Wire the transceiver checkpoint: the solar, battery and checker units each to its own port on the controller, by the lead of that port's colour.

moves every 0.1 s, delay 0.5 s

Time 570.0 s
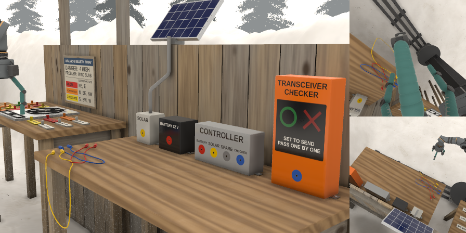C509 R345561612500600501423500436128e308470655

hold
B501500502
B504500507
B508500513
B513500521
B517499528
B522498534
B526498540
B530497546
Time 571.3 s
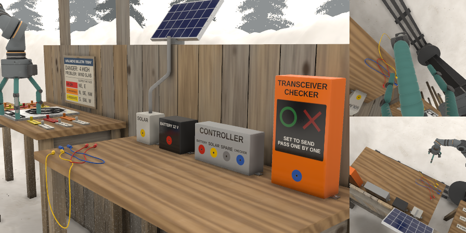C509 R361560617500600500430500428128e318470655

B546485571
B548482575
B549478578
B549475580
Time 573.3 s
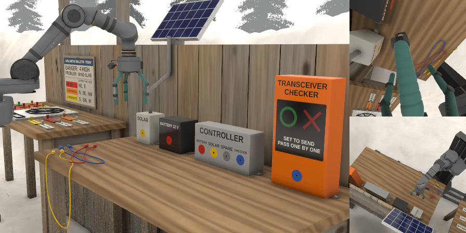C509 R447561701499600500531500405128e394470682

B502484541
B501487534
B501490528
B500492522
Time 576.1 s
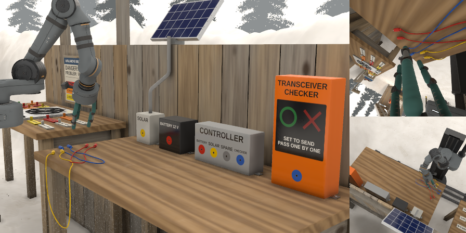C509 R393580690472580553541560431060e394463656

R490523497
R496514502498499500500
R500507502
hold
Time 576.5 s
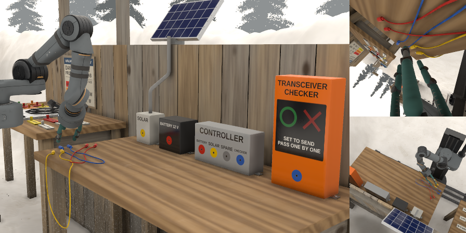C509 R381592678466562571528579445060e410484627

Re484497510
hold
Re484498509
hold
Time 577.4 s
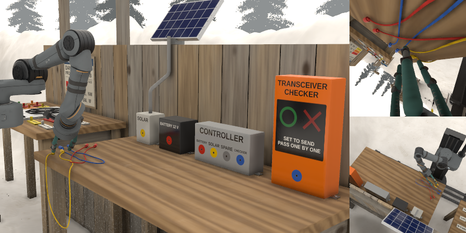C509 R378600677465562571527579445060e413497619

R501503505
R501503504
R500503504500499500500
R500502505
R500502505
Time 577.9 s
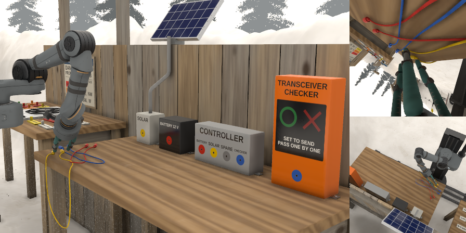C509 R377601678465562571527579445044e413497620

R501503505
R501503505
R500503505
R500503504
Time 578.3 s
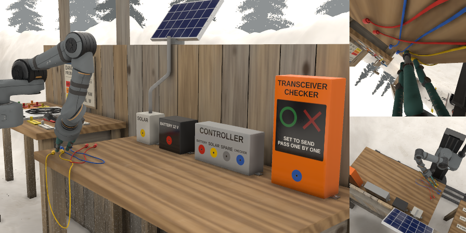C509 R378602680465562570528579445033e414499622

R500503504
R501504504
R501504504
R500504504
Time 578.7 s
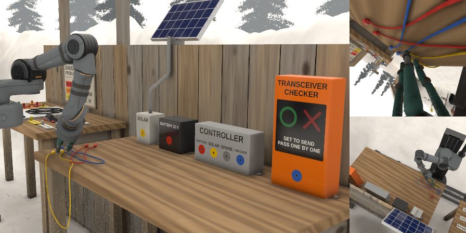C509 R378604683464562570528579445033e414500625

R500504503
R500504503
R500500500
hold
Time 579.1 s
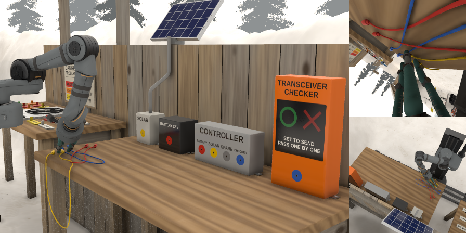C509 R378605684464562570528579445033e415501627

hold
hold
hold
hold
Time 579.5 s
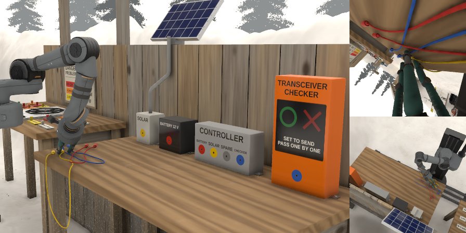C509 R378606685464561570527579445033e415503628

R499502499500500500491
R498504499500500500483
R498505499
R500504500500500500474
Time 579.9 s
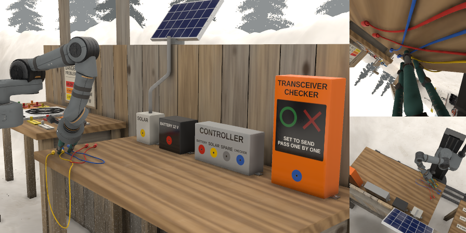C509 R378606685464562570528579445033e415502628

R501504501
hold
R500502500
hold
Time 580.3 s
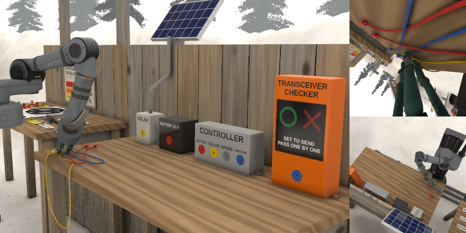C509 R377607685464562570528579445023e415503627

hold
hold
hold
hold
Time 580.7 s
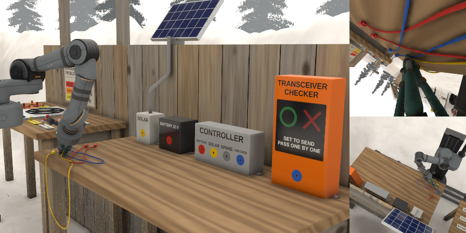C509 R377607685464561570527579445010e415504627

hold
hold
hold
hold
hold
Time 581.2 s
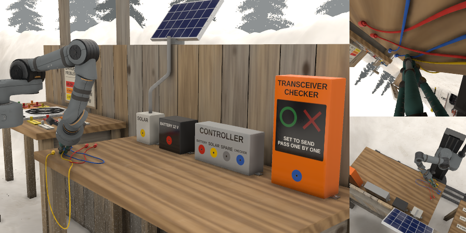C509 R377608685464561571527579445009e415504627

hold
hold
hold
hold
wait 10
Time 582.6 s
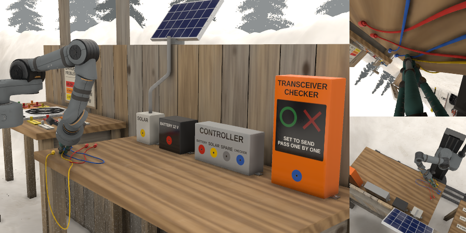C509 R377608685464561570527579445009e415504627

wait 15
R502496499
R506488496
R517479489500501500500
R529475482501503500500
R539477478501507500500
R545481476501512500500
R549485476501516500500
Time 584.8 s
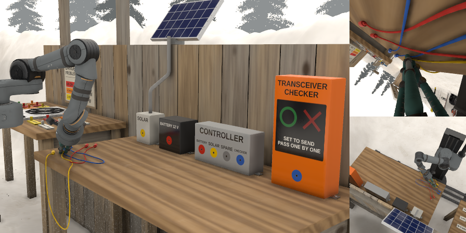C509 R378607685464561570528579445009e415504627

R551488476501519500500
R552491476501520500500
R552494476500520500500
R552495476500520499500
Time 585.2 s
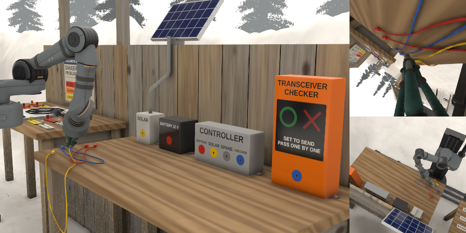C509 R387599679467562571526578444009e415492624

R552496477500520499500
R552497477500520499500
R553498477500520499500
R554499478500520499500
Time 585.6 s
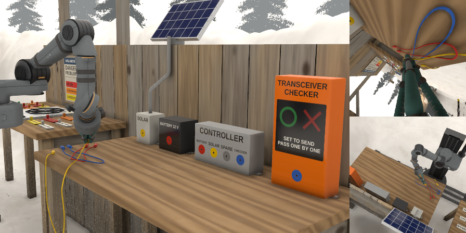C509 R410592667487561578510579439009e413488615

R554499478500520499500
R554500478500520499500
R554501479500520499500
R554502479500520499500
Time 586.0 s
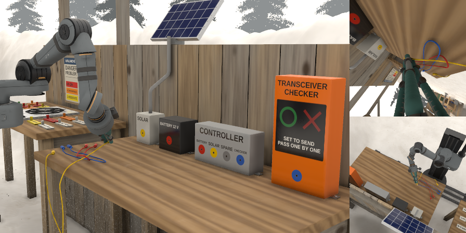C509 R430591658507562578494579439009e412488609

R554502479500520499500
R554503481500520499500
R554503482499520499500
R554505483499519500500
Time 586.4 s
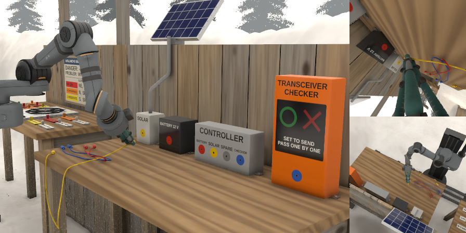C509 R455590647531561572475579444009e414490608

R555505484499518500500
R555507487499514499500
R552508491499510499500
R545508496
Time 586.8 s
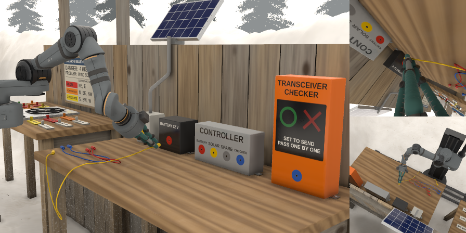C509 R476591639548561563463579452009e417494609

R536508501
R524507504
R514505505500501499500
R506503503
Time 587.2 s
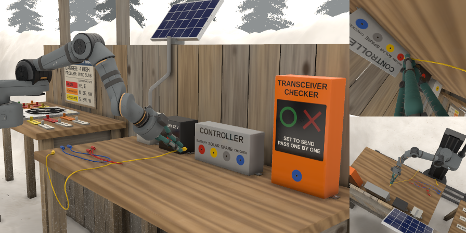C509 R502593631563561547451579464009e424501613

hold
hold
hold
hold
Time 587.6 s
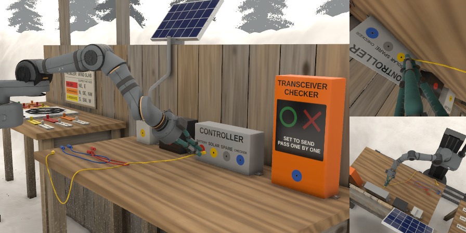C509 R518597630565561544449579465009e431509614

hold
hold
hold
hold
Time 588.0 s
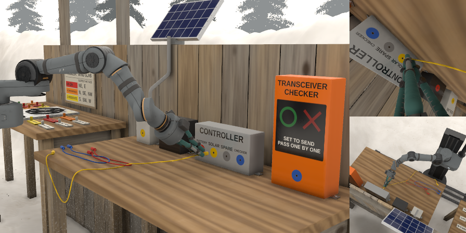C509 R519597631566561544450579466009e431511614

hold
hold
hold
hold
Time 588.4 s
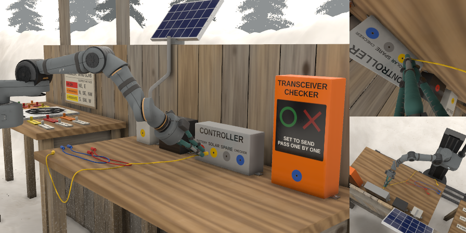C509 R519597631566561544450579466009e431511614

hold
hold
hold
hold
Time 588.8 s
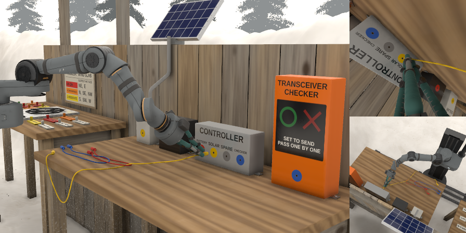C509 R519597631566561544450579466009e431511614

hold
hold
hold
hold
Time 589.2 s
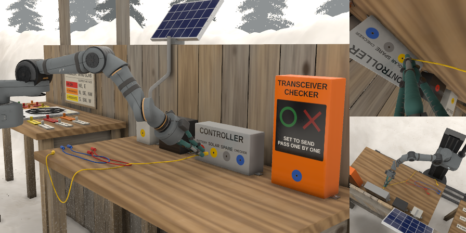C509 R519597631566561544450579466009e431511614

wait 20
R501500501
R502499503
R503499504500501501500
R503499504
R503499504
R504498504
R504499504
R504499503
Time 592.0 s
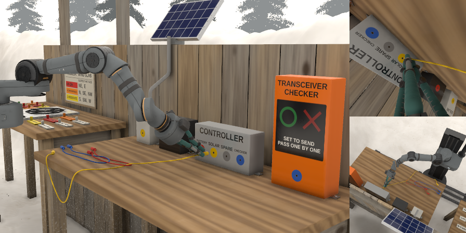C509 R519597631566561544450579466009e431511615

R503500503
R503502502
R504504501
R504504501
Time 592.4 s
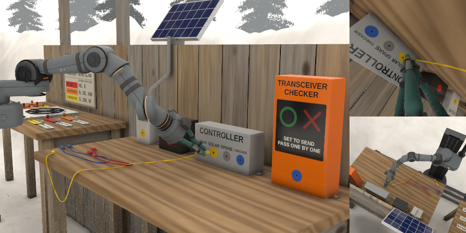C509 R521597633566562543449579466009e432511616

R504503501
R504503501
R504503501
R505504501
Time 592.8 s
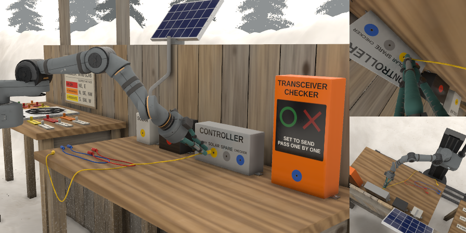C509 R522597634566562543449579466009e433511617

R506505501
R500500500
hold
hold
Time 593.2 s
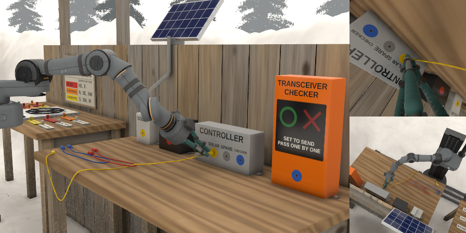C509 R524598635566561543449579466009e434514617

hold
hold
hold
R500497501
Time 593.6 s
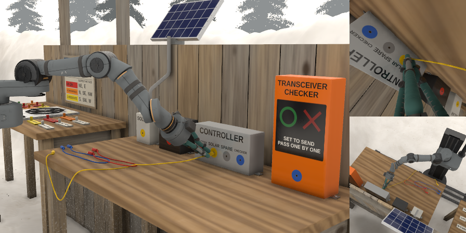C509 R524599634566561544449579466009e434515617

R500495502
R502496505501500500500
R505498508
R508498511
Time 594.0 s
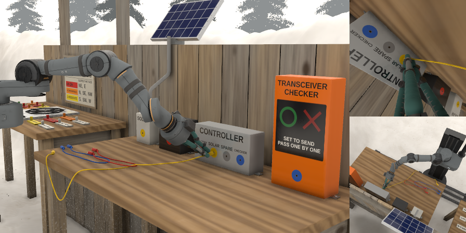C509 R524599635566562543449579466009e434514617

R510498514
R512498517
R512498518
R513497520
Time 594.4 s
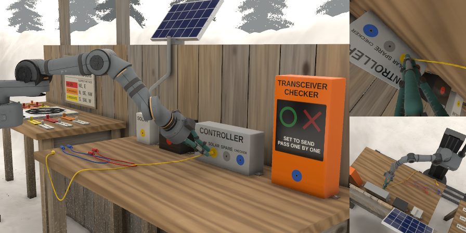C509 R524598635566562543448578466009e434513617

R514497521
hold
hold
R511498516
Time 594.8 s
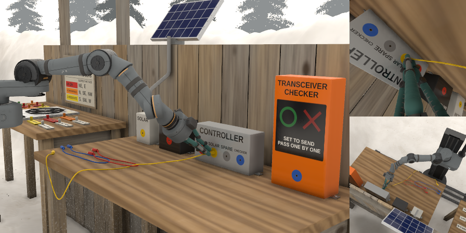C509 R526598636565563542447577466009e435513618

R507498512
R504499507
R501499503
R500499503
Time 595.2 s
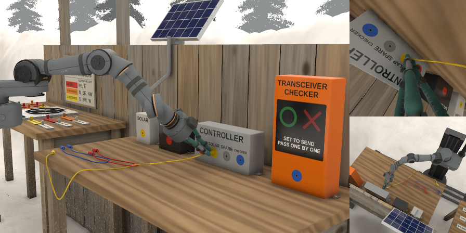C509 R526598636564564541446577466009e435513619

R500499503
hold
hold
hold
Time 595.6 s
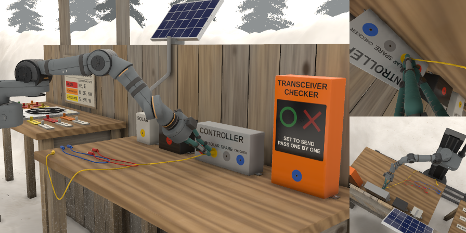C509 R526598636565563543447578466009e434513618

hold
hold
hold
hold
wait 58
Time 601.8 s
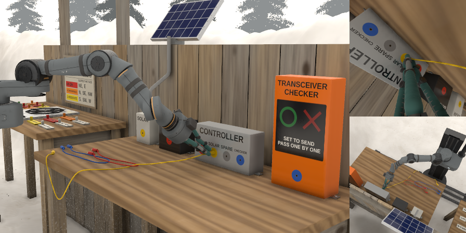C509 R526598636566562543448579467009e434514618

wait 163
R500499502500500499514
hold
hold
hold
R499499498500500500504
R495495497
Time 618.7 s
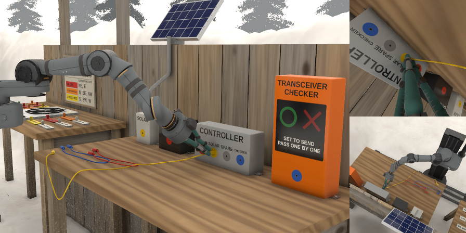C509 R526598636566562543448579467010e434514618

R486491496500500501514
R471487497500499501500
R459485499500497500524
R450487503500494500500
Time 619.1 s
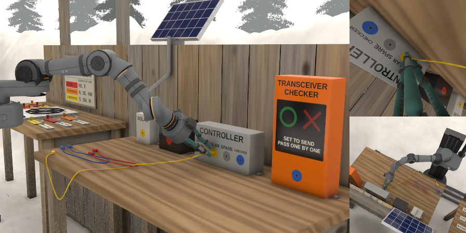C509 R526597636566561543449579466024e434514619

R446491506500490500514
R445494508500487501500
R444496508500485501500
R443498510500483501500
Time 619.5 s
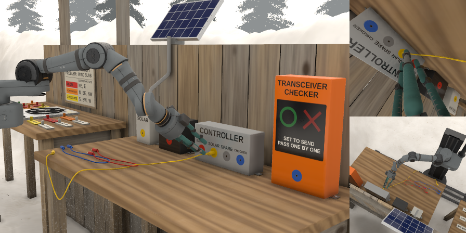C509 R517593635566561544449579466042e431507618

R443499511501483501500
R444499512501483501500
R444500512500484501500
R443501512500484501500
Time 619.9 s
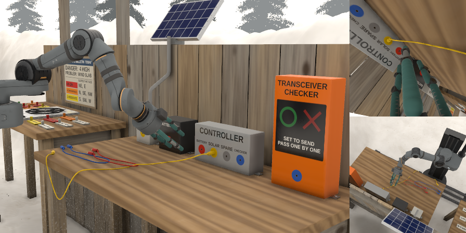C509 R494589638559561552455579459061e421496617

R443502513500483501500
R444502513500483501500
R444502513501483501500
R443503513501483501500e495497488
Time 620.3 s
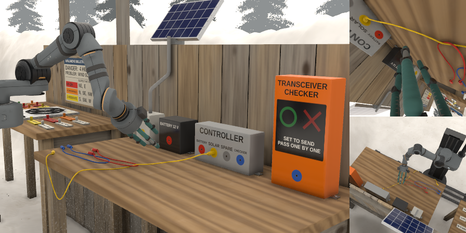C509 R470588643546561564465579450060e415491612

R443504513500484501500
R443504513500484501500
R444504514500483501500
R444505515500483501500
